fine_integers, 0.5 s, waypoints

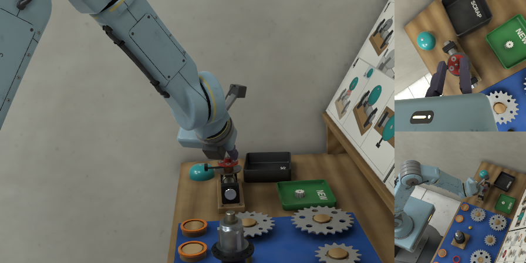R 472 374 93, 28 63 -72, 91 -41 0, 27. Camera 440 -597 440, -3 96 -29, 100 0 -8
47249,37385,9307,-21732,-14066,-8760,2666

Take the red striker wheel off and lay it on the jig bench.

47138,37468,8981,-21734,-14083,-8743,0
